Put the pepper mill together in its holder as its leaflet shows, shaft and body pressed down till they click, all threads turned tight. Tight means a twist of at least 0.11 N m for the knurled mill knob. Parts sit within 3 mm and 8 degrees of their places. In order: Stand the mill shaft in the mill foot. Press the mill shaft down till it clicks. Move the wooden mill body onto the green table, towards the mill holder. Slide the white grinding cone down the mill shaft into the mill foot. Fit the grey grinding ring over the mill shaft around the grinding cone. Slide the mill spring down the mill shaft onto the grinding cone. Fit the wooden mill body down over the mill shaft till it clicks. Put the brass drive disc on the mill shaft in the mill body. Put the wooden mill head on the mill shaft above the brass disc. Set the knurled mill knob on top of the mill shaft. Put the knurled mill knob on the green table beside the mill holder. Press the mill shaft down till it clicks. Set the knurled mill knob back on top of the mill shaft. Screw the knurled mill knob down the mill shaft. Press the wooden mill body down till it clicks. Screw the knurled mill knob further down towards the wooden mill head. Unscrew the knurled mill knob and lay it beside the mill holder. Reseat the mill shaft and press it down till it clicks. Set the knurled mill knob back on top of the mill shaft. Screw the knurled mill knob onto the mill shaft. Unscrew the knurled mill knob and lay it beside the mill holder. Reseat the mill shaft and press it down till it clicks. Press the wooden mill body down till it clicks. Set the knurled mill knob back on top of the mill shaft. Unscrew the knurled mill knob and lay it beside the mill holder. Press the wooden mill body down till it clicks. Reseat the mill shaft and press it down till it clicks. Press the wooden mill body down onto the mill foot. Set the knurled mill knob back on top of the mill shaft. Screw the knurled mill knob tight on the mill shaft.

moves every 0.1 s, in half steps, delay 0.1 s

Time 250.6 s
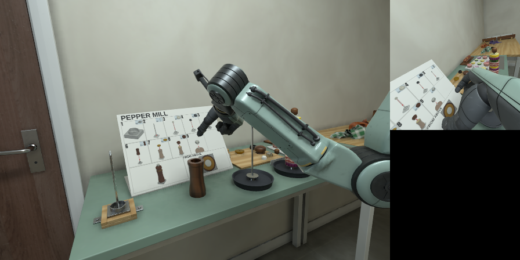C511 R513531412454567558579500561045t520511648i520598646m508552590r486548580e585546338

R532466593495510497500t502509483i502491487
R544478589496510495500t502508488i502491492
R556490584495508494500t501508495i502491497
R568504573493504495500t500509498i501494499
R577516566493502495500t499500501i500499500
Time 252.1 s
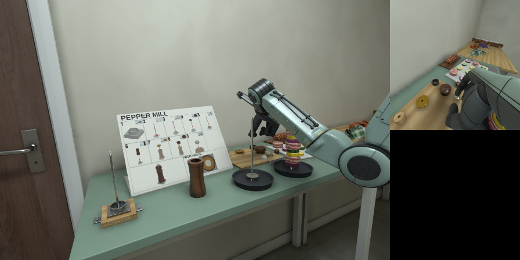C511 R570556455479592534587501549014t523533629i523580631m508552590r487548580e601547356

R531564497482512489500
R522550495487510490500
R515536495491506492500
R510524497493504495500
R506512498
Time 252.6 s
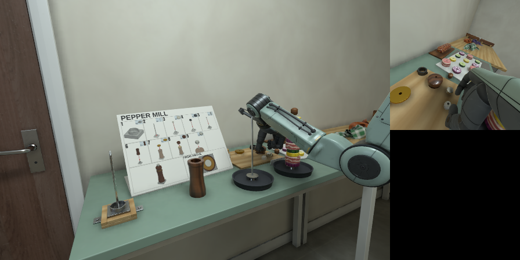C511 R577570454489596524591500542015t522533629i523581631m508552590r487548580e602547357

hold
hold
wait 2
R495514510
R492528518
R493536516
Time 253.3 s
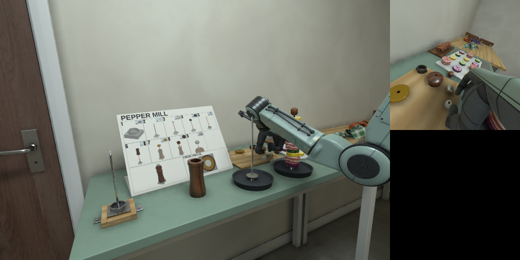C511 R576572455489597524591500542015t522533629i523581631m508552590r487548580e602547357

R496536511
R498528504500500500500
R499520498
R498520501
Ri499501501
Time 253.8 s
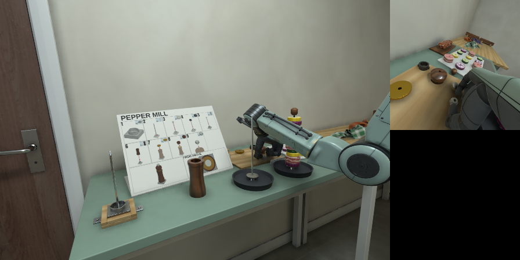C511 R576577457491596525591498541015t522533629i523580630m508552590r487548580e601547358

R498518504
hold
hold
hold
hold
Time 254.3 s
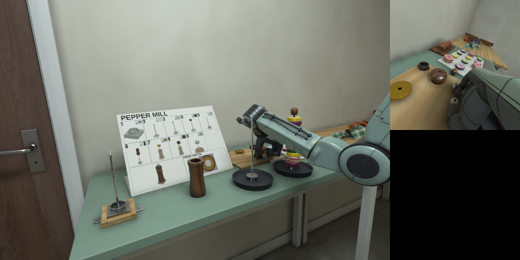C511 R576578457491596526591497541014t522533629i523580630m508552590r487548580e601547358

R498506501i499502502
R498494501
R500484503
R501480502
R502486499i500499499
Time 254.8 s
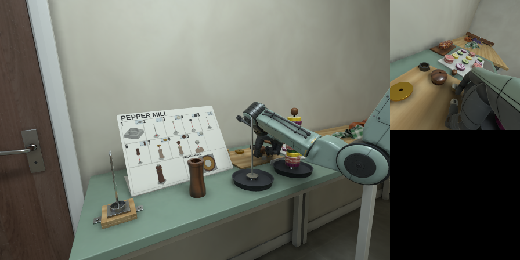C511 R576575457490597524591499541015t522533629i523582632m508552590r487548580e601547358

hold
hold
R498500501
hold
hold
R500500500500506500500
